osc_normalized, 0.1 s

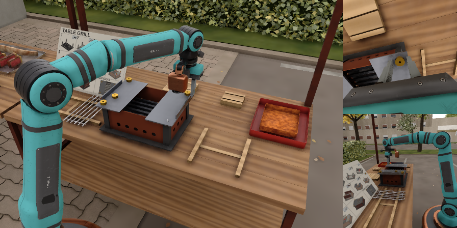R 747 -93 155, 0 0 -100, 27 -96 0, 36. Base. Camera -106 -711 796, 62 52 -59, 64 -77 0

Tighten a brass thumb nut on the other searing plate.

[-0.014, 0.057, 0.044, 0.000, 0.001, 0.099, 0.34, 0.000, 0.000, 0.000]
